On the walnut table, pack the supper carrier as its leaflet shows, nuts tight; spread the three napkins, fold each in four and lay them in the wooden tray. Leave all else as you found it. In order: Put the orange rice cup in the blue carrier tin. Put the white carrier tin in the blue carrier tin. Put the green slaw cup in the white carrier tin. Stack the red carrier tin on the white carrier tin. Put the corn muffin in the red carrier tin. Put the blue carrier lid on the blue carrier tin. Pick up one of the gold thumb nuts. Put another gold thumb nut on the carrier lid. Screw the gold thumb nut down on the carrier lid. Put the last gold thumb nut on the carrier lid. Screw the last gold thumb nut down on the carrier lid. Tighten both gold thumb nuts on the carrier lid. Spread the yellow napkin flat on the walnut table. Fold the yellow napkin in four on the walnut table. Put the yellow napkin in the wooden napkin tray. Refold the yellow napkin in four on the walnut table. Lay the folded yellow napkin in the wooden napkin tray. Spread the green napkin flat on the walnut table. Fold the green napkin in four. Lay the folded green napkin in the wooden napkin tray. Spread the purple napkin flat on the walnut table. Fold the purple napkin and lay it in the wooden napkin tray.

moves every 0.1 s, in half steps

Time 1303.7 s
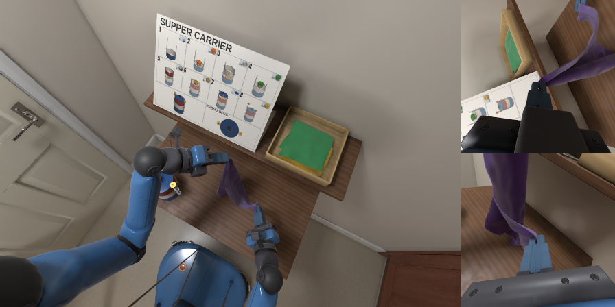C567 R530701283495541591582449527002e504681155 L501658313577556530442581496002e428683248

R532474493496498480500 L492514503493476497500
R529474494496500480500 L492512503493476497504
R529474496496500480500 L491512505495476497500
R530474497496498480500 L494514504495478497500
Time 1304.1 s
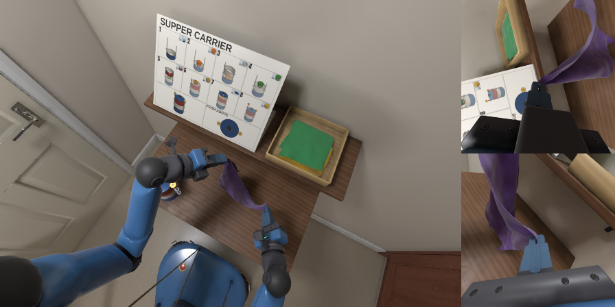C567 R537696282501544590573439530002e503682158 L499661314572556541446582481002e426684242

R529472498496496480500 L496514505495478497500
R526472501497496479500 L496514505497478496500
R524474505495494478500 L496516503497478496500
R523472507495494478500 L496518503497478496500
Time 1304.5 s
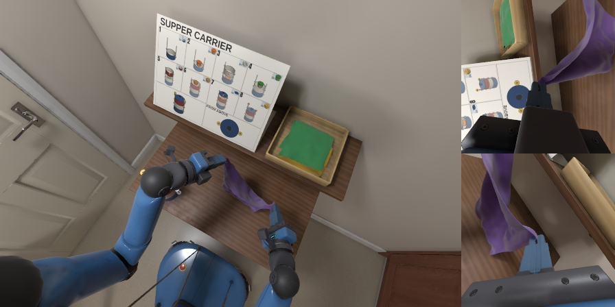C567 R542691282504546589563430533002e504683162 L498664314567556549451583471002e424685238

R523472507495494478500 L496518503497478496500
R522472506495494478500 L496518503498478495500
R522472506495494478500 L496518503498478495500
R523470507495494478500 L496518503497478496500
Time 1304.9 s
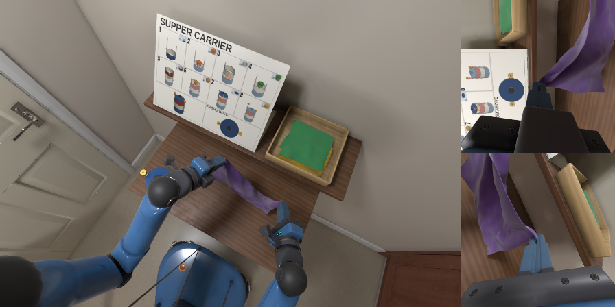C567 R548684284509549587547421540002e507684167 L497669315558555560461584461002e421685233

R521472508494494480500 L496518503497478496500
R521474508496494480500 L498516504497480496500
R519476507498496481500 L496514503497482496500
R515480505497496483500 L496512503499484497500
